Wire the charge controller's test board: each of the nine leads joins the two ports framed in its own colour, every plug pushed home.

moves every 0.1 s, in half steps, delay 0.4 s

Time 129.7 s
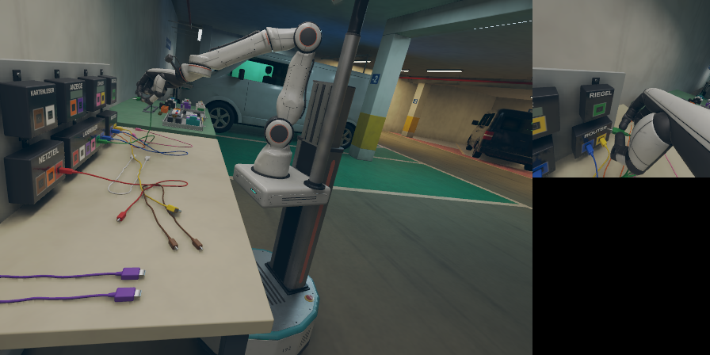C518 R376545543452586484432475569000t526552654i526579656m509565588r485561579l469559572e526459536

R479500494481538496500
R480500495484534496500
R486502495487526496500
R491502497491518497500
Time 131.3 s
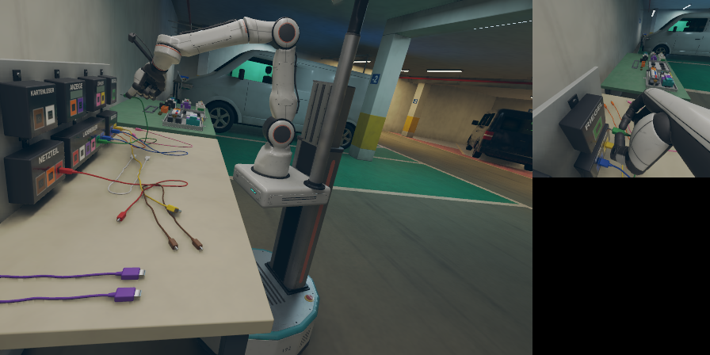C518 R367545540448585490481500598000t526551654i526579656m509564588r486561579l469559571e507459533

R500500503
hold
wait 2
R494500497
R489502495500498500500
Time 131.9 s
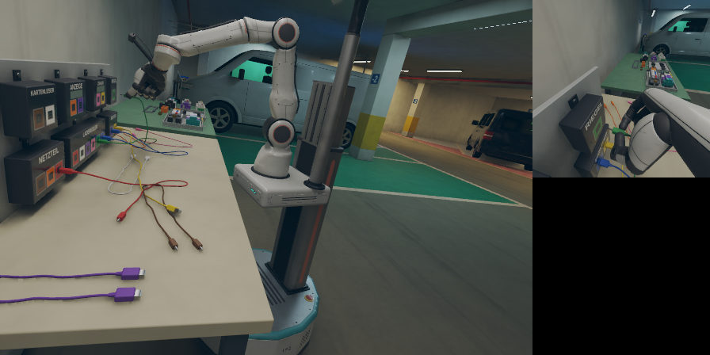C518 R367545540448585490481500598000t526551654i526579656m509564588r486561579l469559571e507459533

R486502495500496500500
R486500495500496500500
R487500496
R489500498500498500500
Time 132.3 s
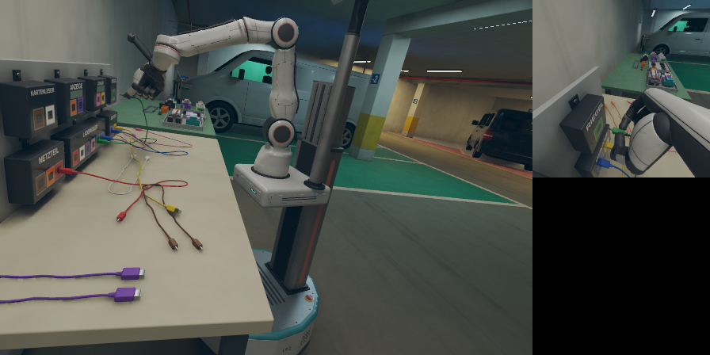C518 R366546540448585490481500598000t526551654i526579656m509564588r486561579l469559571e505460533

R491500497
R493498499
R493498499
R493498499
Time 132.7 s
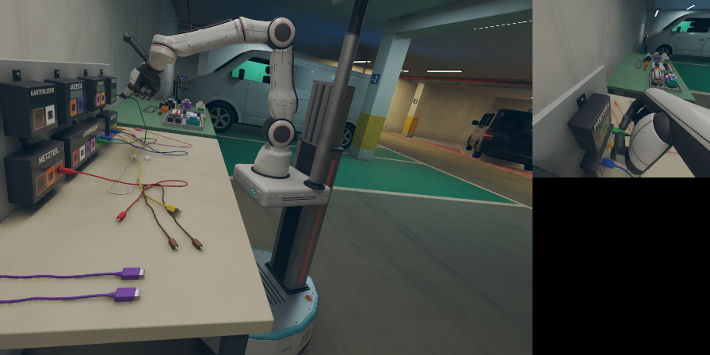C518 R363546539449585489479500598000t526551654i526579656m509564588r486561579l469559571e503460533

Rt501509496i502491495m500500501
R496498499t502511496i502489494r500500501
Rt502513495i503487493
Rt503515494i503485492
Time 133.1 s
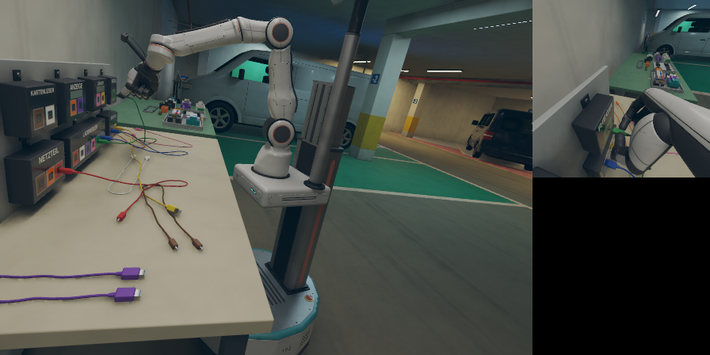C518 R361546539449585489478500598000t526551654i526579656m509564588r486561579l469559571e502460532

R499500499t503517493i503484491
Rt503518491i503482489
Rr500500499
hold
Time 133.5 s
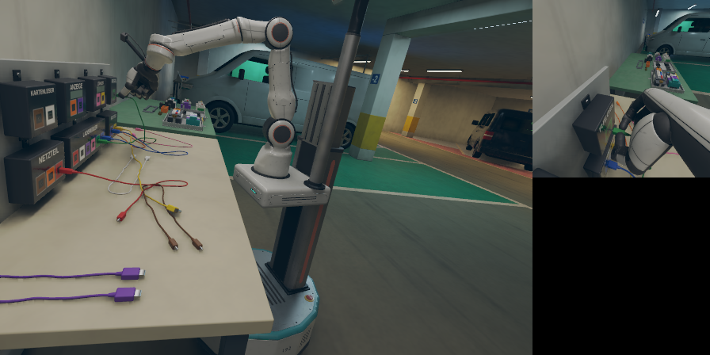C518 R361546539448585489479500598000t525552654i527579656m509564589r486561580l469559572e501461532

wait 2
R496500499t504522489i505479487l500500501
R494498497500502500500t505529483i506472480
R491498495500504500500t505530482
R489500495500504500500t505531482i507471479l501500500
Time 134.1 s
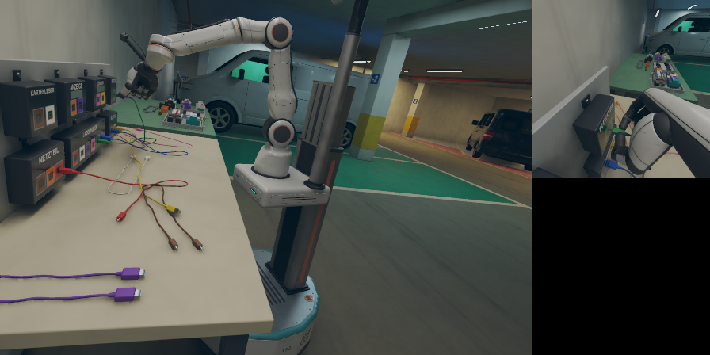C518 R361546538448585489478500598000t525552654i526579656m509564589r486561579l469559572e501461532

R489500495500504500500
R486500492
R483502492500502500500
R480500492500502500500
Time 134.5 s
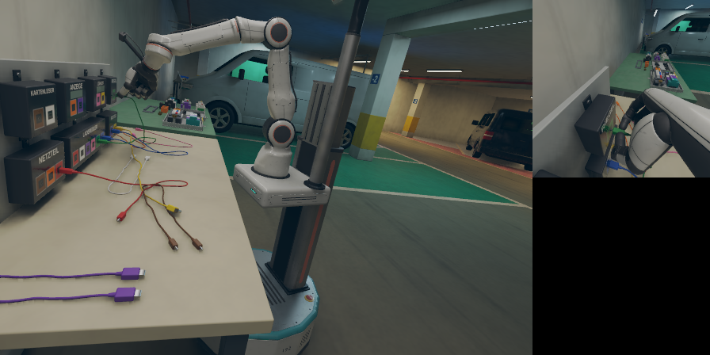C518 R360546538448585490481500598000t525552654i526580656m509564589r486561579l468559572e500461532

R480500492
R480500492
hold
hold
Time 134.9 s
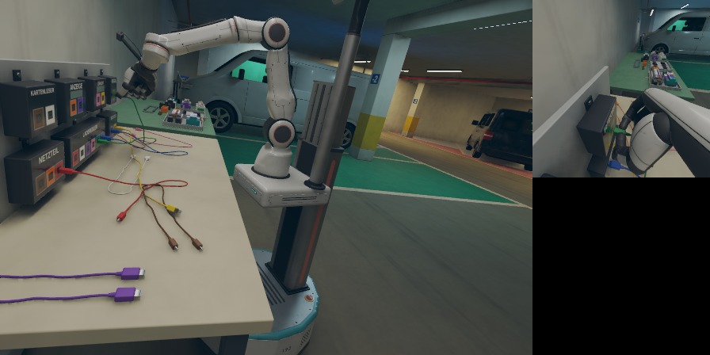C518 R358546538448585491484500599000t523553654i526580656m509564589r486561579l469559572e497462531

hold
R496498499
R501498501t505523488i505476486
R503500503t502508496i502491496
Rt500499500i500501500
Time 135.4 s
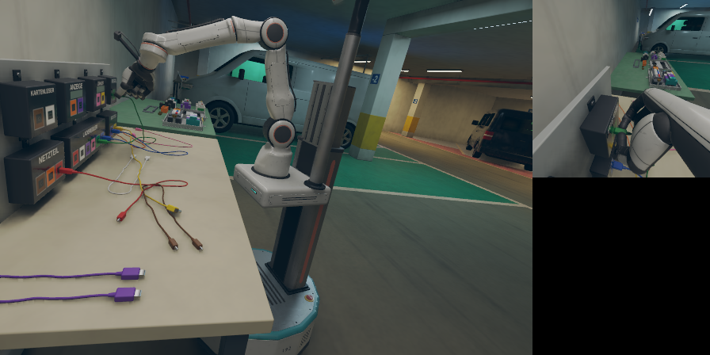C518 R357546537448585491484501599000t522553653i526580657m509564589r486561579l469559572e496462531

Rt500499500
Rt499498500i499502500
Rt500498500i500502500
Rt500494500i499507499m500499503r500499502l500499502
Rt501493500m500499508
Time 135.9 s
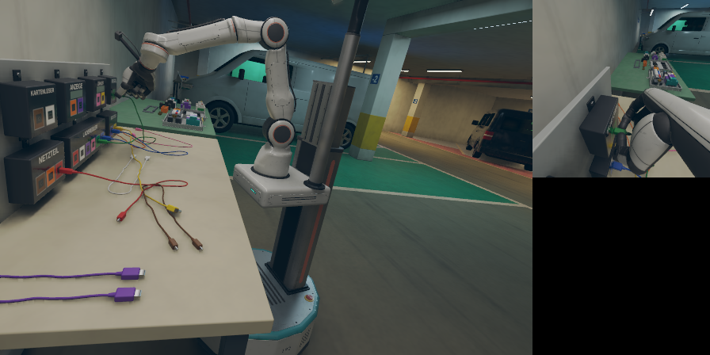C518 R358546538448585491483500599000t523552654i526581657m509564589r486561579l469559572e497462531

Rt501496501m500497510r500497509l501497507
Rt502499501m500499510r500498505l501498504
R503496500i500500501m500500508r500498509l501498508
R503488497r500499507
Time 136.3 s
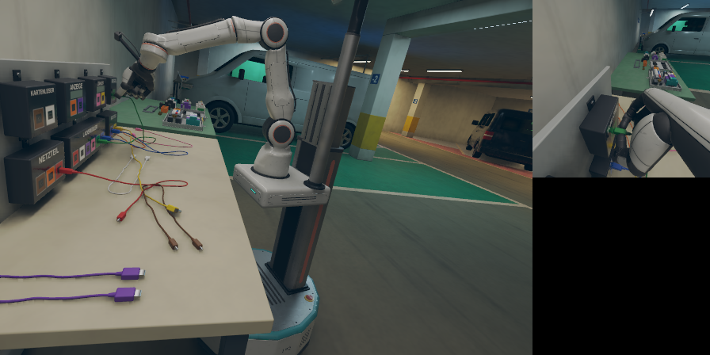C518 R358546538448585491483500599003t522549654i526584657m509563589r486561579l469559572e497462531

R504480496i500499500m499500503l501499506
R508472494m499500502
R514468497r500500501
R524468501
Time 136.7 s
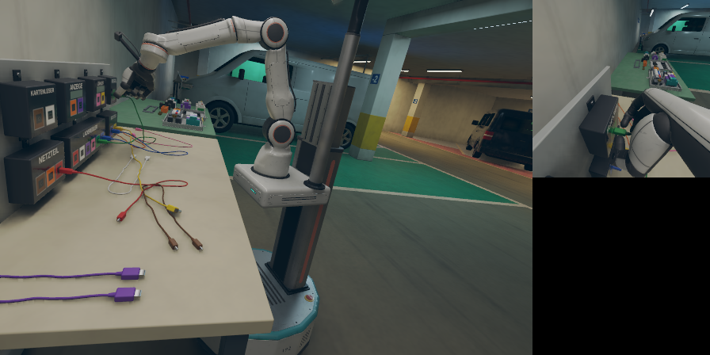C518 R358546538448585491483500599009t524545655i525589657m509561603r486558589l469556580e497461531

R533472503
R524482503
hold
hold
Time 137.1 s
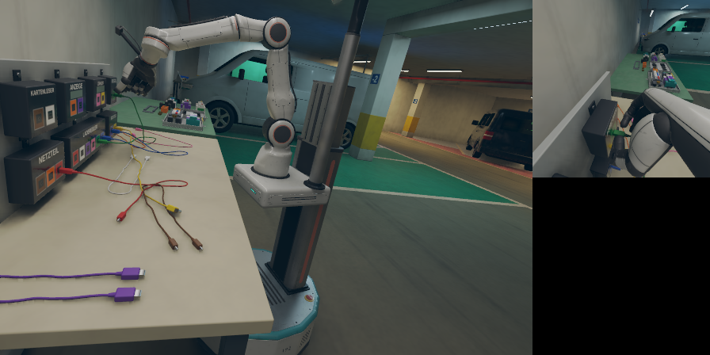C518 R360540537448585491483500599008t525545655i525588656m509561605r486557593l470555584e502460532

hold
hold
B495495500
B487485500
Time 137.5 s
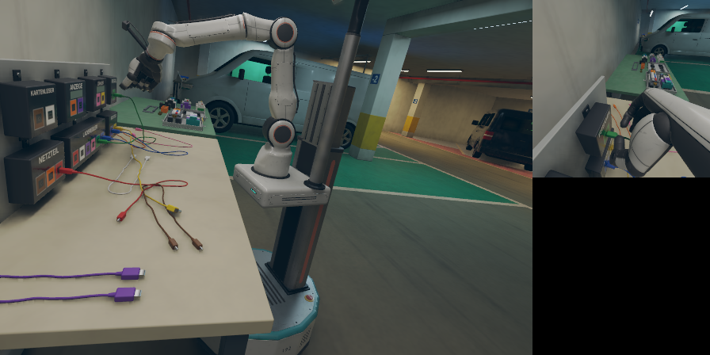C518 R364537537448585491483500599008t525545655i525588656m509561605r486557593l470555584e505460532

B479474500
B471465500
B465459500
B462456500
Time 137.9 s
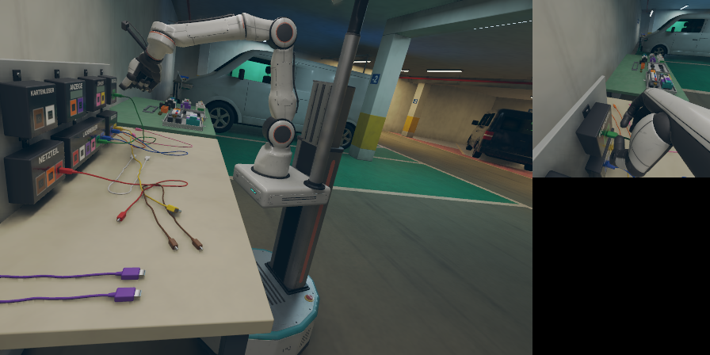C518 R364537538448585491483500599008t525545655i525588656m509561605r486557593l470555584e506460536

B461454500
B462455500
B465458500
B470465500
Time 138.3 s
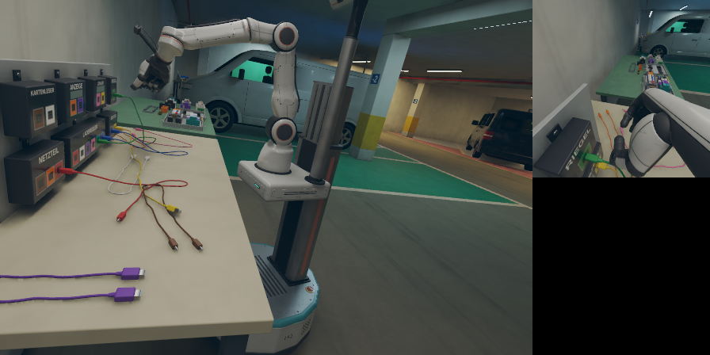C518 R368537559448585491483500599008t525545655i525588656m509561605r486557593l470555584e510460558

B477472500
B485482500
B494492500
hold
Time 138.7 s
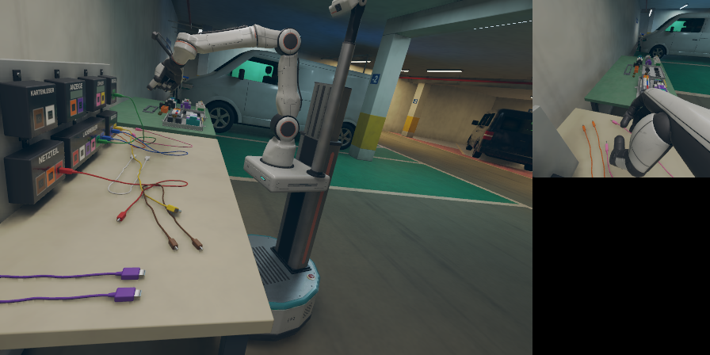C518 R373537584448585491483500599008t525545655i525588656m509561605r486557593l470555584e515460582

hold
hold
hold
R512494470501486499500t500498500i500502500
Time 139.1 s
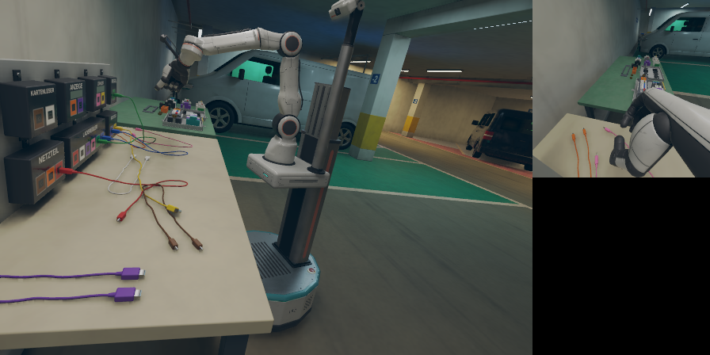C518 R375537593448585490483501599008t525545655i525588656m509561605r486557593l470555584e516460588

R525492436501472496500t500496500i500504500
R535496410503464494500
R539508394503460491500i499502500
R540514387503460491500
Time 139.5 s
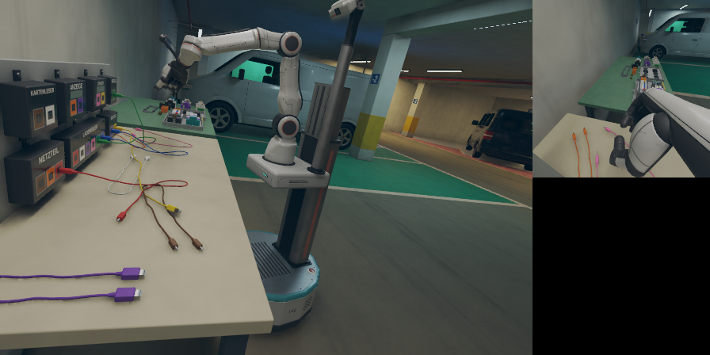C518 R375537592448585490482500598008t525545655i525588657m509561605r486557593l470555584e517460588

R539516388504462493500
R540518387504462493500
R540518390501462493500
R540520387501462493500
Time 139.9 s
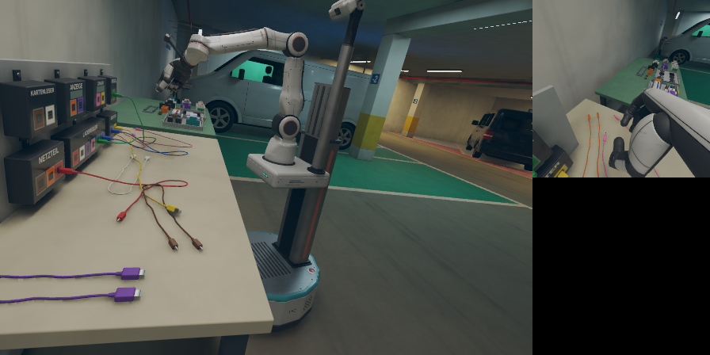C518 R382537573455587480459499591014t524541655i525592657m508562605r486557593l470555584e523459588

R540522387503462494500
R540524384503462494500
R539524386503462494500
R540524387503462494500
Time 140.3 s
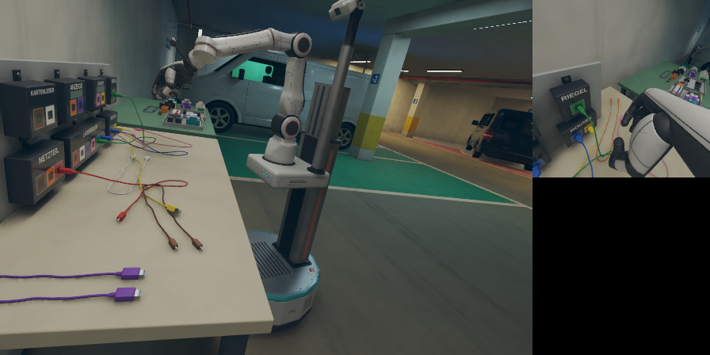C518 R392542545468590472433499574015t524541655i524592657m508562605r486557593l470555584e526459588

R539524388503464494500
R540524387501464496500
R540528387503466497500
R539528386503466497500
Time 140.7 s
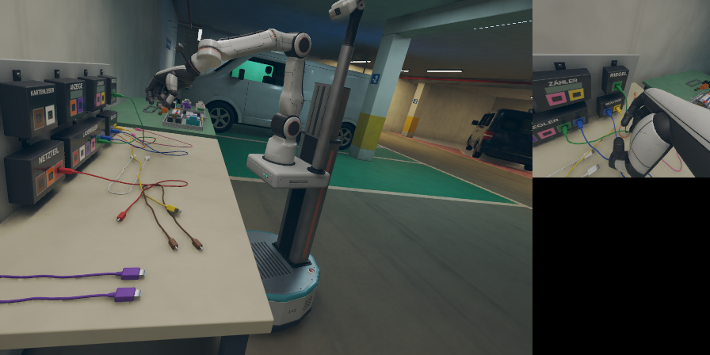C518 R401547520480593468415499553015t524541655i524592657m508562605r486557593l470555584e523459585

R540528387503466497500
R540528387501466499500
R539530388501468499500
R539532388500468500500
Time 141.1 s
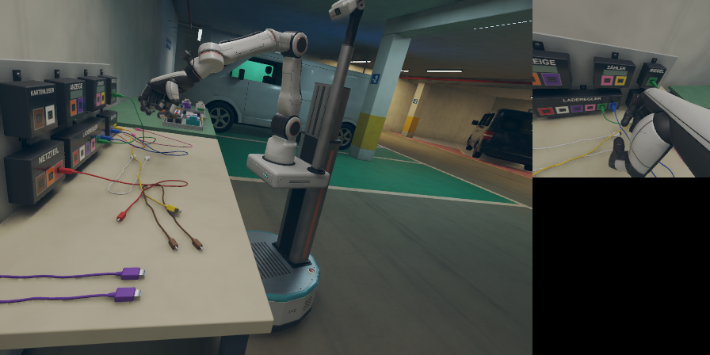C518 R409552498489594468405500532015t524541655i524592657m508562605r486557593l470555584e520460579

R539536388500468500500
R540538390500470500500
R539542391499470501500
R538548396499470501500
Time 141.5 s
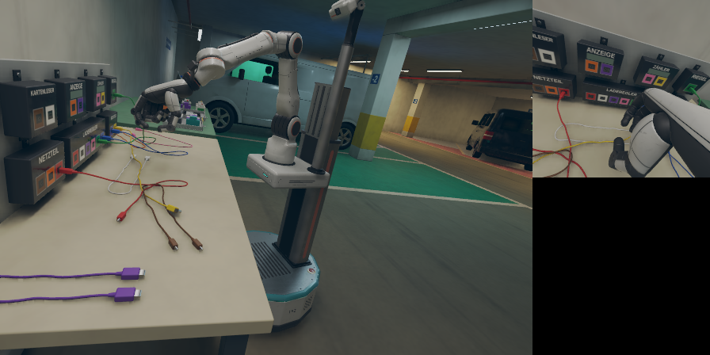C518 R419560469499596470400501505015t524541655i524592657m508562605r486557593l470555584e512464566

R534552406501472501500
R525550433501478501500
R513542463499486501500
R507524484497492500500
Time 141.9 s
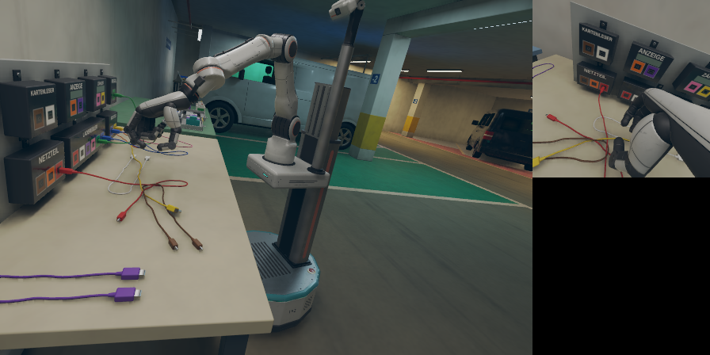C518 R426568448505596473401500484015t524541655i524592657m508562605r486557593l470555584e508469556

R503512494
hold
R500500503500500500500
hold
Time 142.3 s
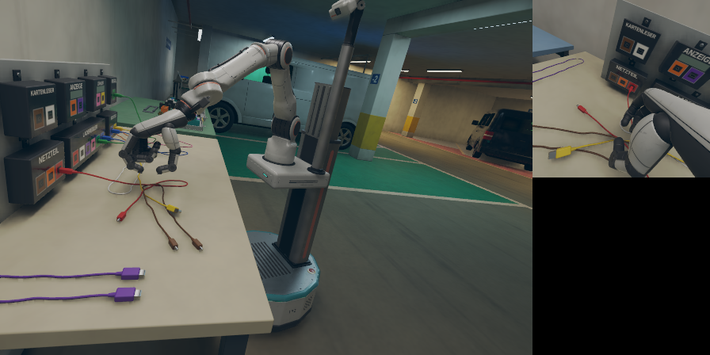C518 R432579432508597476405500468015t524541655i524592657m508562605r486557593l470555584e505476545

R500498503
hold
hold
hold
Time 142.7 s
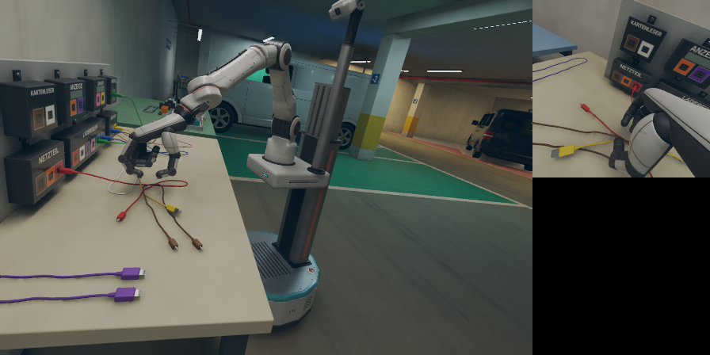C518 R432581431509597476406500467015t524541655i524592657m508562605r486557593l470555584e504477544

hold
R499496504
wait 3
R498514490
R492532479
R491540475
R492536476
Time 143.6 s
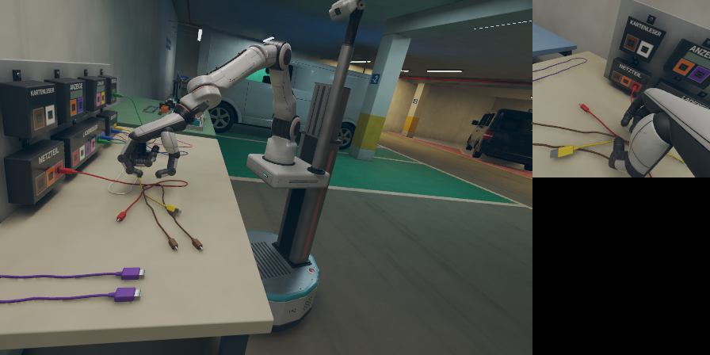C518 R432581431509597476406500467015t524541655i524592657m508562605r486557593l470555584e504477544

R497536486
R500536497
R500524503
R500514503
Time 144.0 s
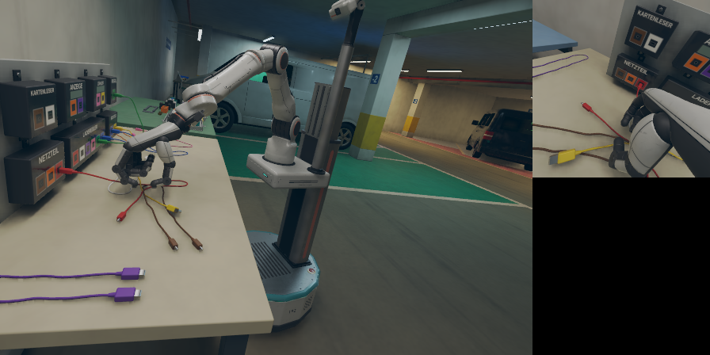C518 R431588427509597476406501467015t524541655i524592657m508562605r486557593l470555584e502481540

R500506503
hold
Rt500504501i501497500
Rt500506501i501495500
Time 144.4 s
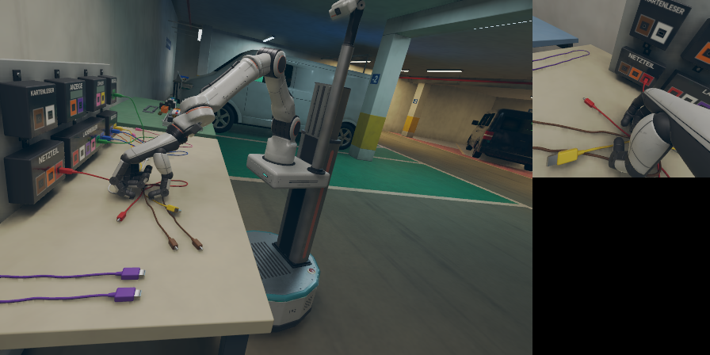C518 R430594425509597476406500466015t524541654i524592657m508562605r486557593l470555584e500485536

Rt500501501
Ri500495500
Rt499497501i500495500
Ri500495500
Rt499498501i500495500
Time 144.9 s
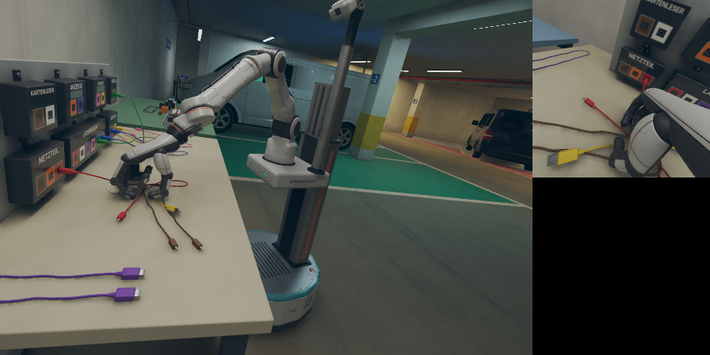C518 R430594425509597476406500466010t525544654i525589657m508561605r486557593l470555584e500485536

Ri500494500
Ri500494499
Ri501494499
Ri501494499
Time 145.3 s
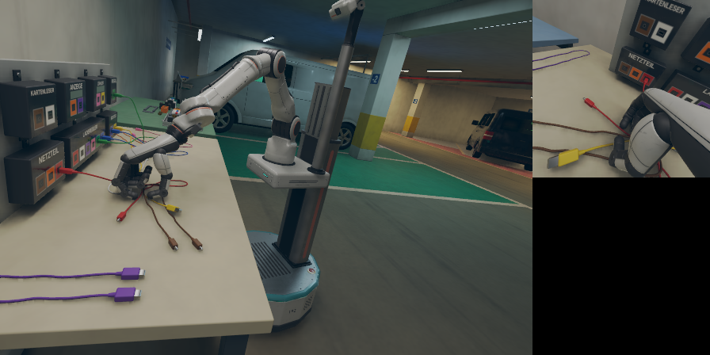C518 R430595425509597476406500466008t525543654i525585657m508561605r486557593l470555584e500485536

hold
Ri500495500
Ri500495499
hold
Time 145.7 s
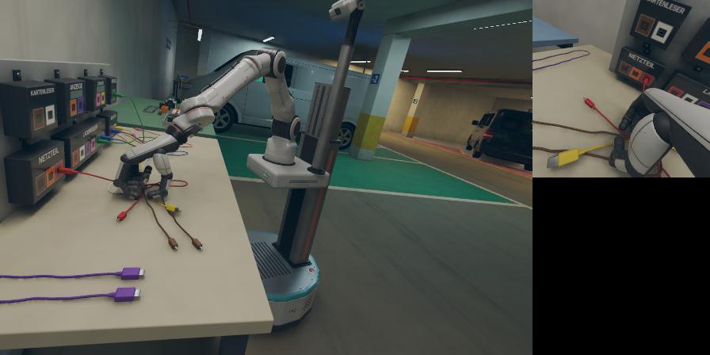C518 R430595425509597476406500467006t525543653i526579657m509561605r486557593l470555584e500485536

Rt499504501i500499499
Rt500507500i501497498m500501498r500500498l500501498
Rt499507501i500497499m500501501r500500501l501500500
Rt499503500i500498499m500501500r499500500
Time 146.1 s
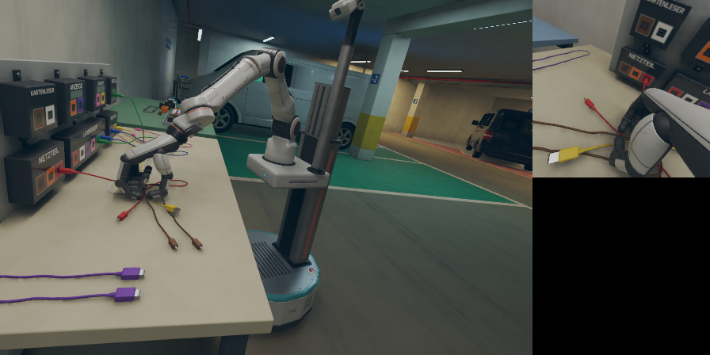C518 R430595425509597476406500467003t525543653i527573657m509561605r486557593l470555584e500485536

Rt499500502i500499501m500500502r500500501l500500501
Rt499502501i500499500m500500501
Rt500505499i501496498m500500497r500500497l500501498
Rt500509498i501493496m500500495r500500496l501501496
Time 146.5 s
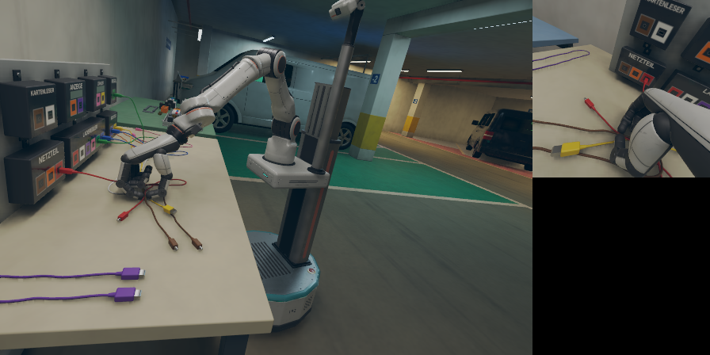C518 R430595425509597476406500467000t525549653i527571656m509562604r486557593l470555584e500485536

Rr500500496
R499500504i501493496m500500495r500500496l501501496
R499490504t500507498m500500496r500500496l501501497
R500480503t500507498m500500496r500501496l501501497
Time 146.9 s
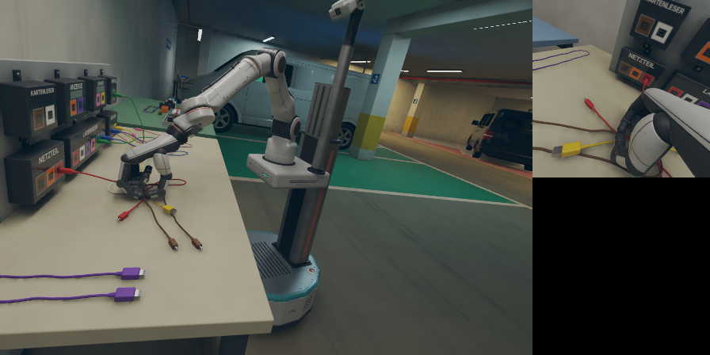C518 R430595425509597476406500467000t525550653i527571656m509562603r486557592l469556583e500485536

R500468503t500507498m500500496r500501496l500501497
R500466503m500500496r500501496l500501497
R500478503t500507497m500500496r499501496l500501497
Rm500500496r499501496l500501497
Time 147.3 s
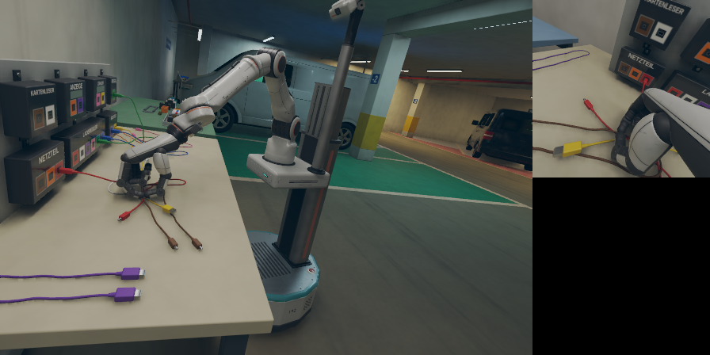C518 R430593425509597476406500467000t525552654i527570656m509562597r486557586l470557578e500485537

Rm500501497r499501497l500501497
Rm500501497r500502498
R503490503m500502498
R511456505r500502499
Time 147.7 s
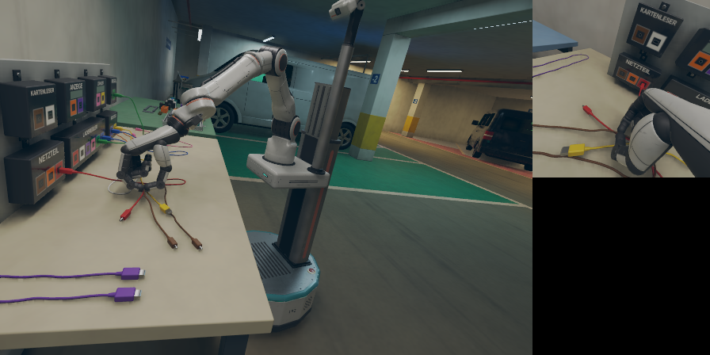C518 R430589426509597476406500467000t525552654i527571656m509562593r486558582l470559575e501483538

R523420508
R530420509500498500500
R536442506500496500500
R537456505500494500500
